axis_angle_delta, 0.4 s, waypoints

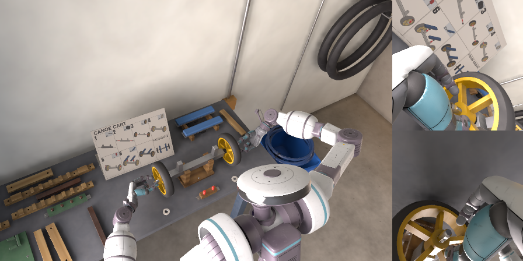R 601 -336 117, -3 100 -8, -23 -8 -97, 25, tips 22 26 153, 22 90 154, 9 54 92. L 617 212 127, 1 -100 -2, -97 -2 25, 25, tips 21 -26 153, 22 -90 155, 9 -55 93. Base. Camera -267 619 1758, 51 -37 -77, -51 -86 8

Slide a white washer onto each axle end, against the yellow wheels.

right position: 0.0 0.1 0.0; gripper: 2.5; thumb: 0.0 0.0 0.0; index: 0.0 0.0 0.0; middle: 0.0 0.1 0.0
left position: -0.7 0.3 -2.9; rotation: 0.73 -0.68 0.03 0.6; gripper: 2.5; thumb: 0.0 0.0 0.0; index: 0.0 0.0 0.0; middle: 0.0 0.0 0.0
base: 0.0 0.0 0.0
